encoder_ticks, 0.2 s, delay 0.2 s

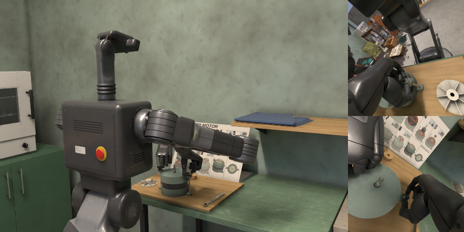R joints 68 34 -86 125 32 -96 93, 404 -83 106, 0 0 -100, 99 -11 0, 8, tips 17 30 107, 18 61 107, 7 45 62, -10 43 56, -22 42 51. L joints 69 23 -72 80 105 -100 -97, 403 75 106, 0 0 -100, 90 44 0, 8, tips 18 -30 106, 18 -61 108, 7 -45 63, -10 -43 56, -22 -42 51. Torso joints 321. Base. Camera -832 -853 595, 82 56 -15, 56 -83 -2
2822,2433,1068,3470,2409,954,3102,8,17,30,107,18,61,107,7,45,62,-10,43,56,-22,42,51,2829,2314,1224,2958,3242,908,947,8,18,-30,106,18,-61,108,7,-45,63,-10,-43,56,-22,-42,51,321,0,0,2048

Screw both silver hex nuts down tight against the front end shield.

2842,2516,1053,3481,2441,1166,2880,13,17,27,107,17,66,107,7,44,73,-10,41,63,-22,39,57,2798,2386,1249,3039,3230,1045,1150,13,18,-27,106,17,-65,108,7,-44,73,-10,-40,63,-21,-40,57,322,0,0,2048
